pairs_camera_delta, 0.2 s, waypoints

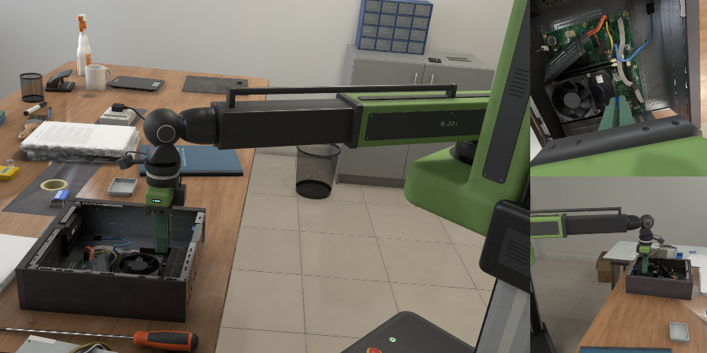R -212 141 1149, -8 91 41, 3 -41 91, 6. Camera 689, 8 -91 -41

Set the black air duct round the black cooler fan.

position x=+0 y=+0 z=+0 rotation rx=+0.0 ry=+0.0 rz=+0.1 grip=+11
